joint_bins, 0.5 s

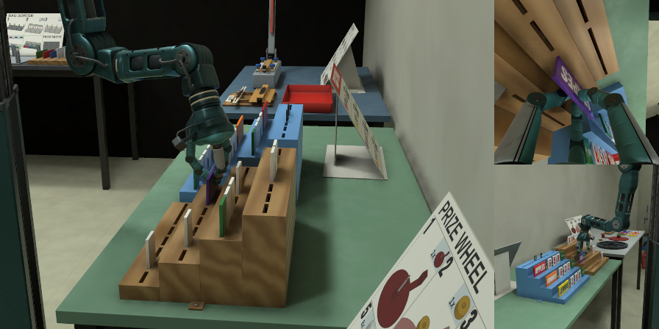R joints 42 2 96 -12 -72 -138, 347 -218 111, 9 24 -97, -19 96 22, 11, tips 0 -15 153, 10 5 151, -14 8 153. Torso joints 844. Base. Camera 143 -1437 519, 21 93 -30, 97 -22 -1

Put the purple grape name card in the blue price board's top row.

128 128 137 128 119 127 0 128 131 126 128 128 128 132 126 126 128 128 128 128
